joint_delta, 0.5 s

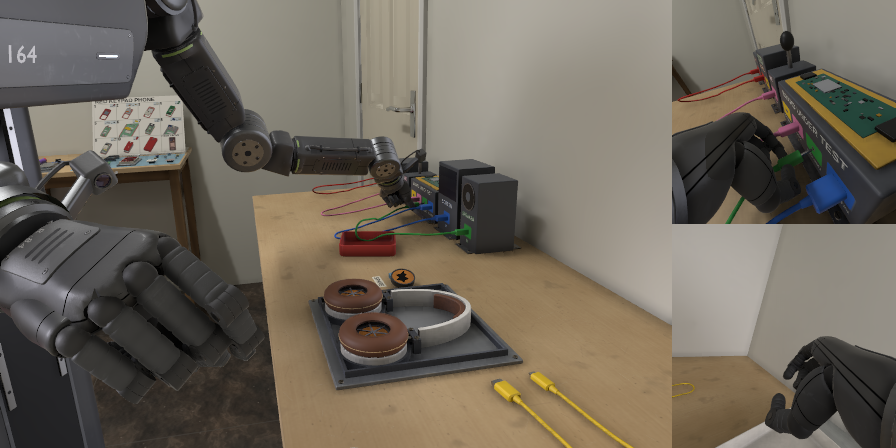R joints -12 57 -18 130 -20 -48 102, 478 -271 206, 62 24 -75, 76 -42 49, 10, tips 14 23 91, 15 56 91, 5 36 62, -8 34 56, -18 33 50. L joints 4 31 30 63 -15 -56 106, 369 702 21, 43 25 -87, 49 -87 0, 1, tips 16 -28 90, 16 -46 92, 6 -38 53, -8 -36 47, -18 -35 43. Torso joints 820. Base. Camera 603 -460 343, -33 90 -29, 94 34 -4

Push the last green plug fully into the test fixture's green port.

R501500500500500500500501t500500500i499500501m500500500r500500500l500500500 L512504496486498504500499t501486493i503514491m500500500r500500500l500500500 B500500500
